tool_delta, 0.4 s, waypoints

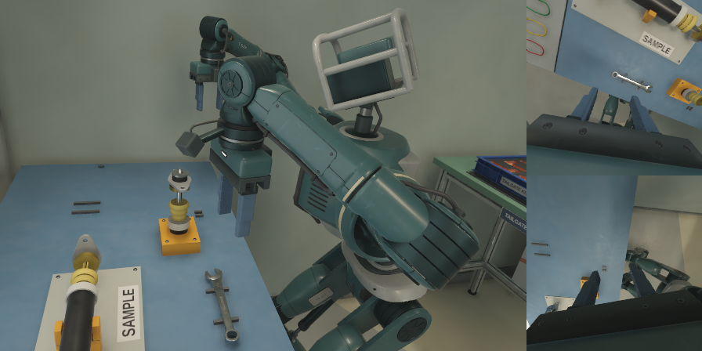R -122 321 1153, -1 100 0, 82 1 58, 53. L -13 321 544, -2 100 1, -46 -1 89, 57. Base. Camera 603, 4 41 91, 99 -10 0

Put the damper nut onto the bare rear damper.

R501499501500500500500 L501502500501500500500 B546459602
